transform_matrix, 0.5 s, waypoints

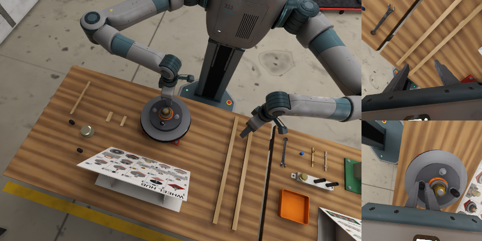R 472 -200 161, 0 1 -100, 99 10 0, 18. L 506 199 179, 0 0 -100, 80 -60 0, 80. Base. Camera 932 -59 1044, -39 -6 -92, -29 95 6
right matrix: -0.105 0.995 0.002 0.472 0.994 0.105 0.007 -0.200 0.006 0.003 -1.000 0.161; gripper: 0.018
left matrix: 0.597 0.802 0.000 0.506 0.802 -0.597 0.001 0.199 0.000 0.000 -1.000 0.179; gripper: 0.080
base: 0.000 0.000 0.000

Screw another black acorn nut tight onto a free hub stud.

right matrix: -0.220 0.976 0.000 0.472 0.976 0.220 0.007 -0.200 0.007 0.002 -1.000 0.161; gripper: 0.033
left matrix: 0.597 0.802 0.000 0.506 0.802 -0.597 0.001 0.199 0.001 -0.001 -1.000 0.178
